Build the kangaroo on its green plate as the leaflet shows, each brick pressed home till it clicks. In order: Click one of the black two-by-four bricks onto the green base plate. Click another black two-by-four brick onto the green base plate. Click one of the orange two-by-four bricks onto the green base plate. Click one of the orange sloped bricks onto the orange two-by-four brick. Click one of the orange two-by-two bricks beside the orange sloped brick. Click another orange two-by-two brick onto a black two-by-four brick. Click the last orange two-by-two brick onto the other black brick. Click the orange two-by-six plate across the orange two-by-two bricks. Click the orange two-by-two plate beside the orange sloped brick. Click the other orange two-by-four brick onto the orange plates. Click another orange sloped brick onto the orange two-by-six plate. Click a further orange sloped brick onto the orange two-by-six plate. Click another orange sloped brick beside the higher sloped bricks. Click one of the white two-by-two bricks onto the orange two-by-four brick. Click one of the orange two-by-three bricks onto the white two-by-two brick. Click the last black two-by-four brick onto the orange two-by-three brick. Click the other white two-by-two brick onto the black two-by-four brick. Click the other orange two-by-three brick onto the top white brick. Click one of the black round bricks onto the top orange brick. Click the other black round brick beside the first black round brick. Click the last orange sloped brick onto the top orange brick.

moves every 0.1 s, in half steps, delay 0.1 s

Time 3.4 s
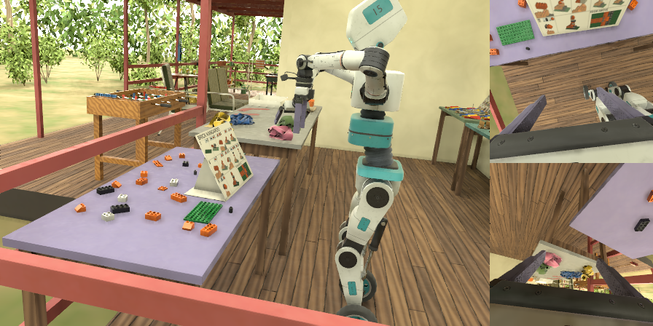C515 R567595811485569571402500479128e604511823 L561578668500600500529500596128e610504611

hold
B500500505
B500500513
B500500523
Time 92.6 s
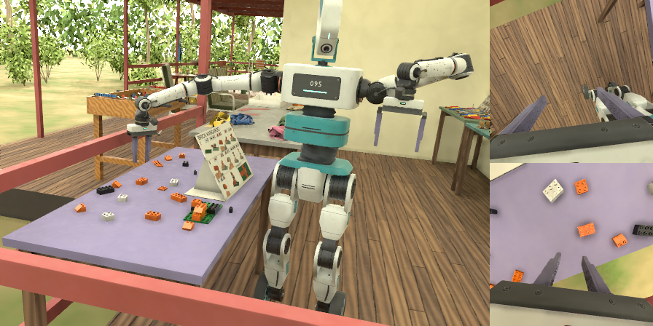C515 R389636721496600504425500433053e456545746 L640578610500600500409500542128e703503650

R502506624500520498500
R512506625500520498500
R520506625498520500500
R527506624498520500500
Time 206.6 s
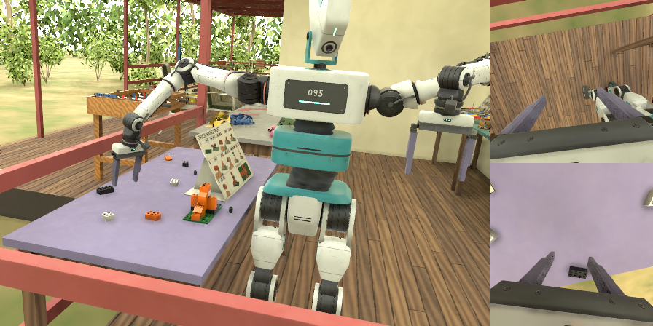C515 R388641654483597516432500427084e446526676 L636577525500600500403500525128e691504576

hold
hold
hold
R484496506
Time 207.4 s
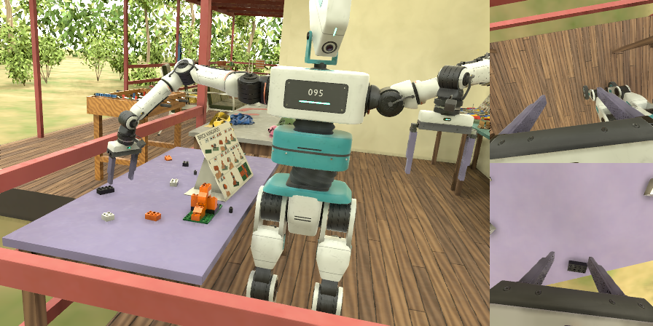C515 R378640657483597516432500427084e442529672 L636578525500600500403500525128e691504576

R427516527
R451524517
R478528505e485522476
R495518503
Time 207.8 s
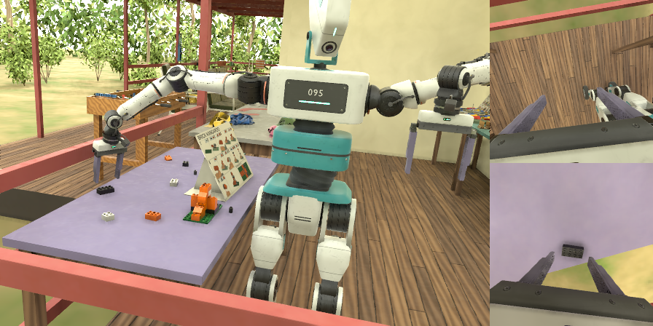C515 R365643662483597516432500427084e437536664 L636578525500600500403500525128e691504576

R498506501
hold
hold
hold
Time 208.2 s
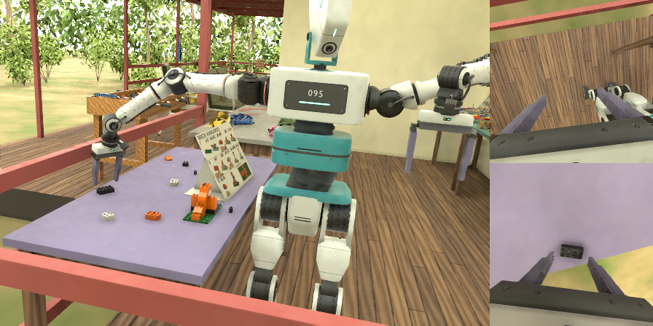C515 R365645662483597516432500427084e437536663 L636578525500600500403500525128e691504576

hold
R502500500
R503500503
R501500502
hold
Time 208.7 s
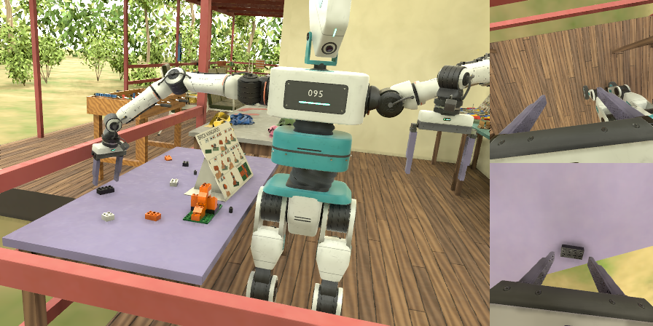C515 R365645662483597516432500427084e437536664 L636578525500600500403500525128e691504576

hold
R500522498
R500540498e485510461
R499538498e485508459
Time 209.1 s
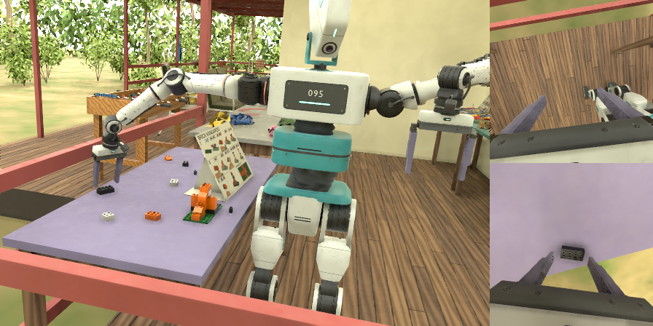C515 R366649662483597516431500427084e436537660 L636577525500600500403500525128e691504576

R500526502e487506468
R500516502e493506478
R500510502e496504484
Re498500491
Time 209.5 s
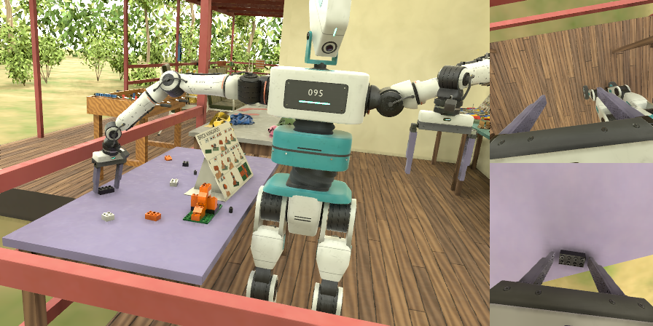C515 R365654662483597516431500427084e434539654 L636578525500600500403500525128e691504576

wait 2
R500500500500500500460
R500500500500500500460
R500500500500500500460
hold
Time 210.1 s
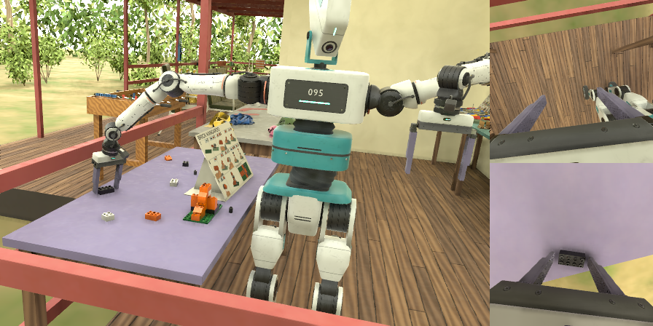C515 R365654662483597516431500427084e433539654 L636578525500600500403500525128e691504576

hold
R500500500500500500460
R500500500500500500490
R500500500500500500490
R500500500500500500490
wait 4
R502480499
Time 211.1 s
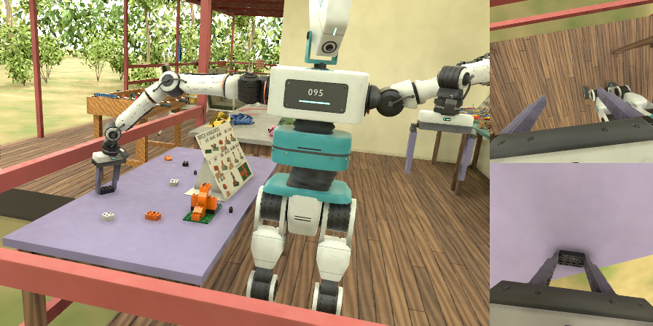C515 R365654662483597516431500427063e433539654 L636578525500600500403500525128e691504576

R507460498500506500500
R523458489500530500500
R544468474500556500500
R551480467500570500500
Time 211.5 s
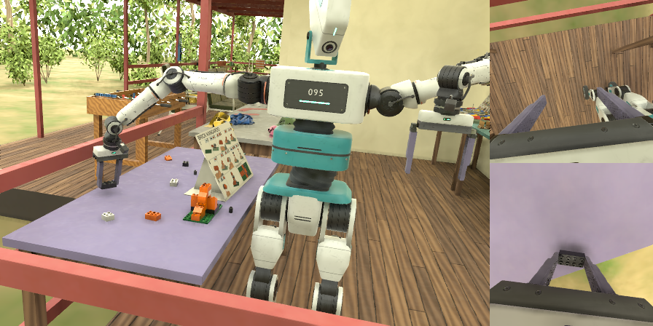C515 R370646659486597520417500444063e436533662 L636578525500600500403500525128e691504576

R553488470500576500500
R553492470500576500500
R551494469498576500500
R548494471498576500500
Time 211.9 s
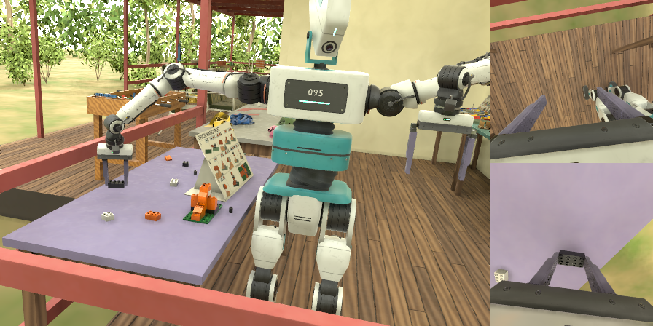C515 R380644654497597524401499490063e436532661 L636578525500600500403500525128e691504576

R546496472500576500500
R547496470500576498500
R545496470500576500500
R545496470500576500500
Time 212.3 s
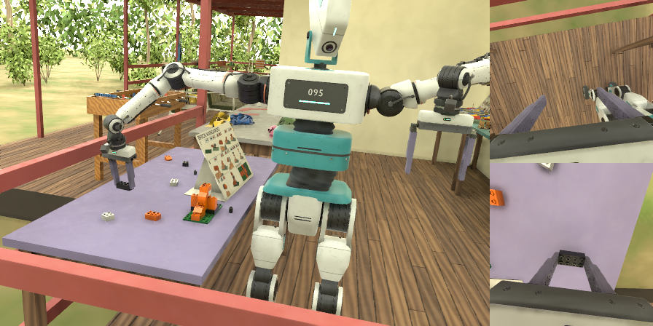C515 R390643647511597521411500546063e436531660 L636578525500600500403500525128e691504576

R545496470500576500500
R543498467498576500500e506500516
R545498468498576500500
R546496464500576500500
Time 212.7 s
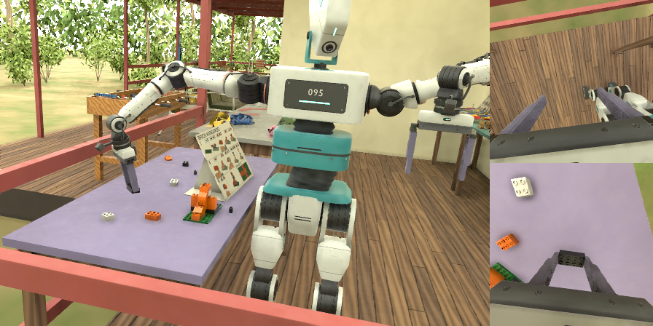C515 R401642639521597510457500590063e437530664 L636578525500600500403500525128e691504576

R548496465500576500500
R548496463500572500500
R548496465500566500500
R541498469499552498500
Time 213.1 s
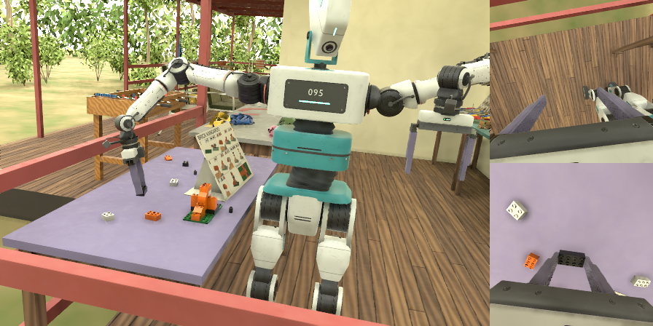C515 R411641632523597500504500600063e439527667 L636578525500600500403500525128e691504576

R531498477499536498500
R516500487500518500500
R505500495
hold
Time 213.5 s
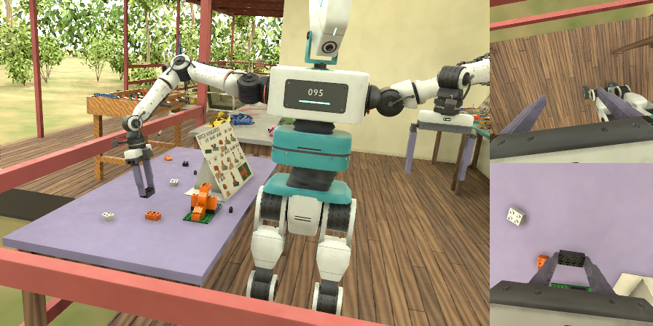C515 R416641628523597494526500597063e441524669 L636578525500600500403500525128e691504576

hold
B495500500
B484500500
B469500500
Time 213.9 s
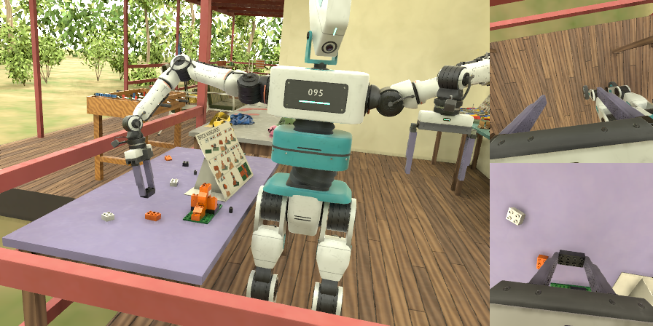C515 R417641630523597494526500597063e442524672 L636578527500600500403500525128e691504578

B456500500
B448500500
B447500500
B453500500
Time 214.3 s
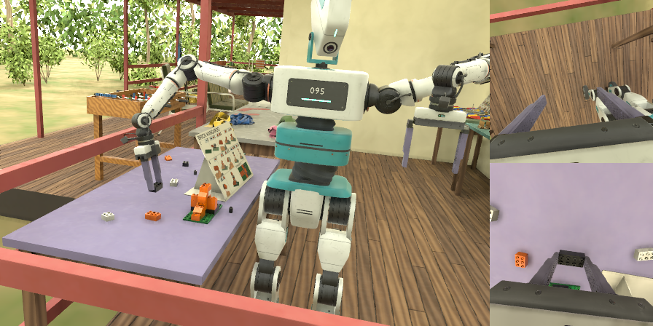C515 R422641651523597494526500597063e447524692 L642577548500600500403500525128e697504599

B464500500
B480500500
B494500502
B501500507
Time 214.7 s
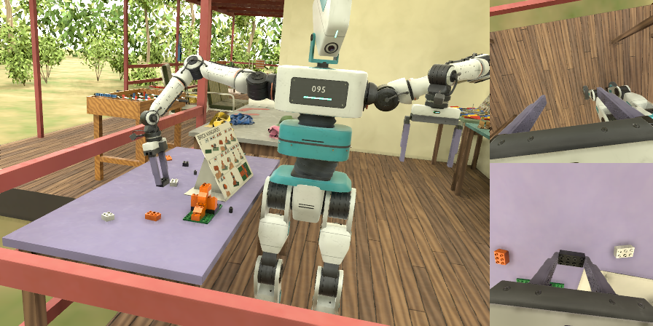C515 R425641662523597493526501597063e450524702 L645577559500600499403500525128e699504609

B502500510
hold
hold
hold
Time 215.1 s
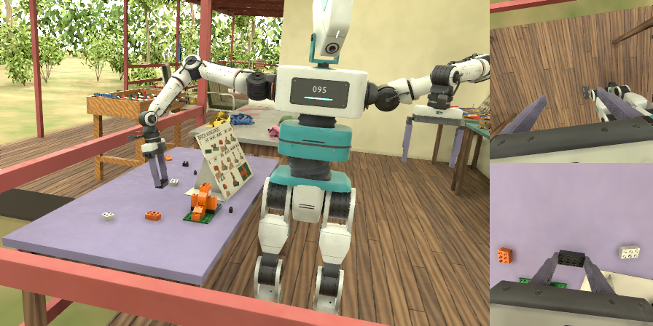C515 R425641658523597495524500597063e449524699 L646578559500600500403500523128e700504611

hold
hold
R510480494
R522458485
R551446467
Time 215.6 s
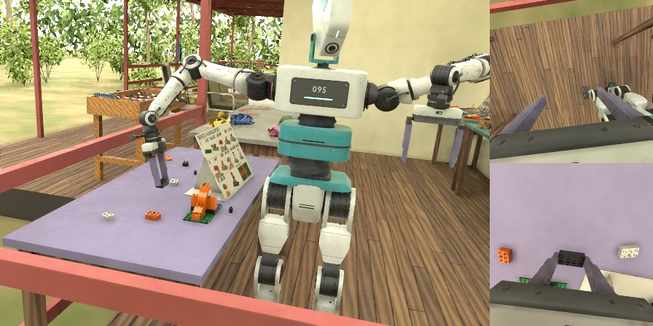C515 R425639657523597494524500597063e449523700 L646578559500600500403500523128e700504611

R576442451
R591446440e517476515
R599454434e509486506
R604462431e499494496
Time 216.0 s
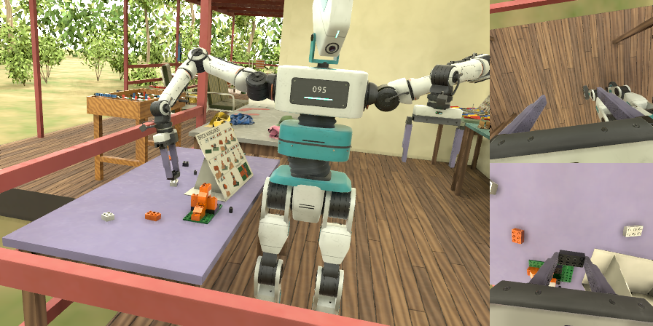C515 R440627648522597495524500597063e454516704 L646578559500600500403500523128e700504611

R605470433e489500485
R603482433e480512474
R594492437e472524464
R566510457
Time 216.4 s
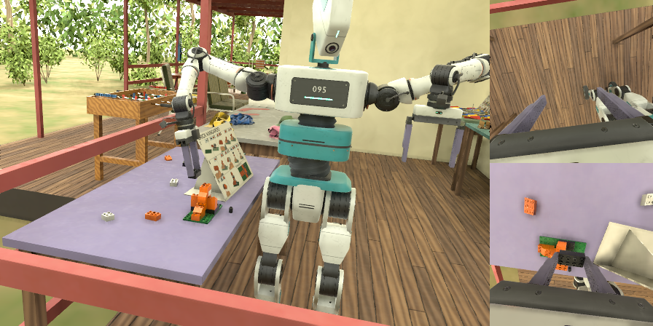C515 R463621633522597495524500597063e452516701 L646578559500600500403500523128e700504611

R534524478
R515520491
hold
hold
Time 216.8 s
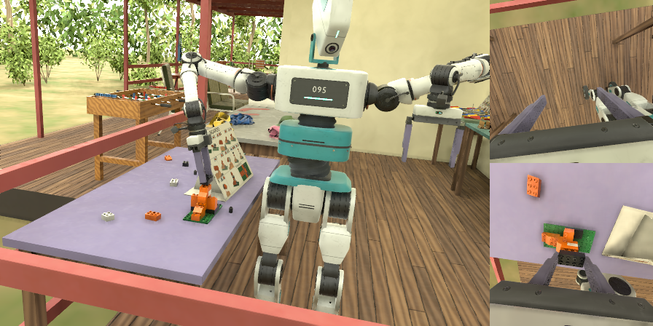C515 R472624627523597495524500597063e447520695 L646578559500600500403500523128e700504611

hold
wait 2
R497502497
hold
R498500500
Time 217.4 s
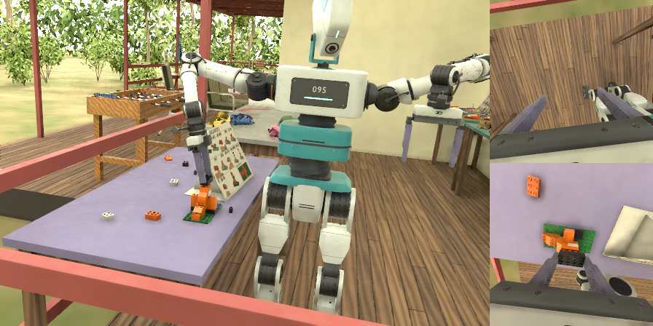C515 R472624627523597494524500597063e447521695 L646578559500600500403500523128e700504611

hold
hold
R502504500
R501506502
R500506502
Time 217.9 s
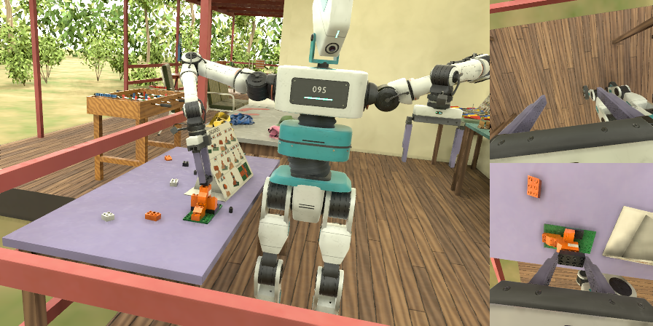C515 R472624627523597494524500597063e447521695 L646578559500600500403500523128e700504611

hold
R500504500
R500506500
R500512500
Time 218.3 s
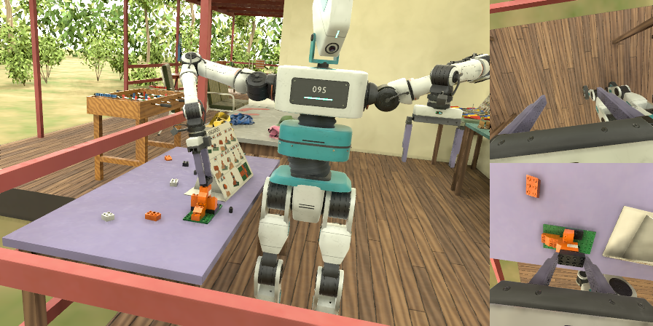C515 R472625627523597494524500597063e447521694 L646578559500600500403500523128e700504611

R500518500
R500524500
R500528500
hold
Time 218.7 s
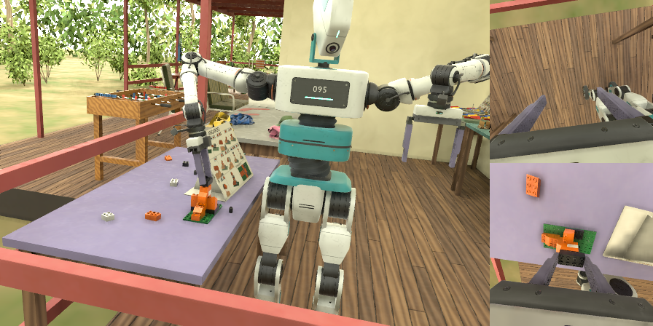C515 R472625627523597494524501597063e447521694 L647578559500600500403500523128e700504611

R500526500
R500518500
R500512500
R500510500
